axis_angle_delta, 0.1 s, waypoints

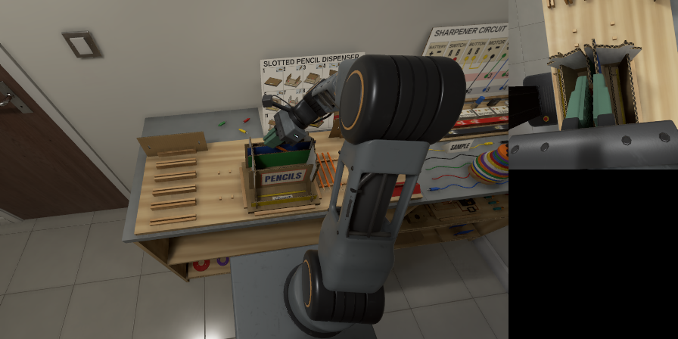R 467 42 233, 0 65 -76, 100 0 0, 6. Base. Head -8 55. Camera 12 156 753, 57 -8 -82, -14 -99 0

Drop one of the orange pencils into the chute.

position: 0.0 0.0 0.0; rotation: 0.94 0.33 0.13 0.2; gripper: 1.3
base: 0.0 0.0 0.0
head: -0.9 -0.1
